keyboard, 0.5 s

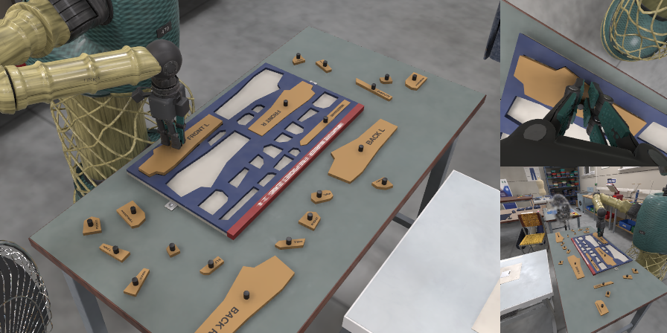R -197 960 1065, 0 100 0, 43 0 90, 11. Base. Camera 996, 0 71 71, 100 1 0

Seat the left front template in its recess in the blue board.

> f10 w1 x11
